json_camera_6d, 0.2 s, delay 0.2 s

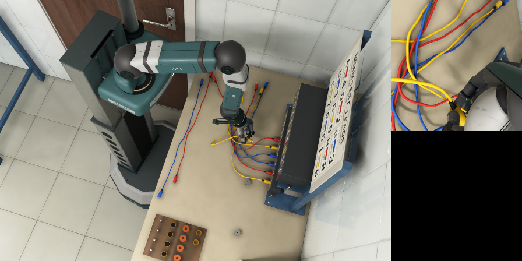R 228 45 1616, 23 87 43, 55 -48 68, 2, tips 19 34 106, 18 57 108, 7 45 63. Base. Camera 2420, -1 -38 -93
{"arm": {"position": [0.228, 0.045, 1.616], "rotation": [-0.803, -0.079, 0.591, 0.550, -0.480, 0.683], "gripper": 0.002, "thumb": [0.019, 0.034, 0.106], "index": [0.018, 0.057, 0.108], "middle": [0.007, 0.045, 0.063]}, "base": [0.000, 0.000, 0.000]}

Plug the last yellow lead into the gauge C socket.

{"arm": {"position": [0.292, -0.014, 1.664], "rotation": [-0.902, 0.163, 0.399, 0.260, -0.531, 0.807], "gripper": 0.000, "thumb": [0.020, 0.049, 0.098], "index": [0.022, 0.041, 0.098], "middle": [0.007, 0.045, 0.063]}, "base": [0.000, 0.000, 0.000]}
